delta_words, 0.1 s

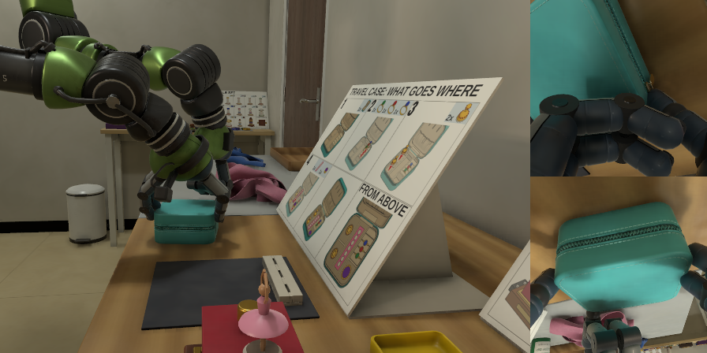R -123 190 642, -3 85 53, -100 -7 5, 91, tips 0 -52 145, 12 57 146, -12 56 146. L -98 198 702, -5 97 -25, 50 24 84, 0, tips 0 29 146, 12 22 98, -12 22 98. Base. Camera 1040, 1 20 98, 100 -3 0

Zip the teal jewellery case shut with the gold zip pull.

R right 2 cw 1 close 15t500526498i500473499m500473499 L left 12 down 1 near 1 tipaway 1 ccw 14t500498500i500500500m500500500 B500500500
